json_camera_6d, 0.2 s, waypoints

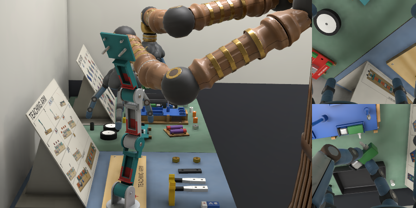R -33 -92 2229, -4 96 27, -61 -24 76, 13, tips 0 -16 178, 123 0 174, 0 16 178, -124 0 174. L -129 44 1861, -7 97 24, 100 6 4, 195, tips 0 110 179, 110 0 179, 0 -110 179, -110 0 179. Base. Camera 652, 2 -96 -27
{"right": {"position": [-0.033, -0.092, 2.229], "rotation": [-0.795, 0.135, -0.592, -0.606, -0.235, 0.760], "gripper": 0.013, "thumb": [0.000, -0.016, 0.178], "index": [0.123, 0.000, 0.174], "middle": [0.000, 0.016, 0.178], "ring": [-0.124, 0.000, 0.174]}, "left": {"position": [-0.129, 0.044, 1.861], "rotation": [-0.024, -0.247, 0.969, 0.997, 0.064, 0.041], "gripper": 0.195, "thumb": [0.000, 0.110, 0.179], "index": [0.110, 0.000, 0.179], "middle": [0.000, -0.110, 0.179], "ring": [-0.110, 0.000, 0.179]}, "base": [0.000, 0.000, 0.000]}

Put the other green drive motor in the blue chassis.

{"right": {"position": [-0.020, -0.104, 2.175], "rotation": [-0.934, 0.067, -0.350, -0.355, -0.255, 0.899], "gripper": 0.000, "thumb": [0.000, -0.002, 0.170], "index": [0.129, 0.000, 0.170], "middle": [0.000, -0.005, 0.165], "ring": [-0.130, 0.000, 0.170]}, "left": {"position": [-0.129, 0.044, 1.861], "rotation": [-0.024, -0.249, 0.968, 0.997, 0.065, 0.041], "gripper": 0.195, "thumb": [0.000, 0.110, 0.179], "index": [0.110, 0.000, 0.179], "middle": [0.000, -0.110, 0.179], "ring": [-0.110, 0.000, 0.179]}, "base": [0.000, 0.000, 0.000]}
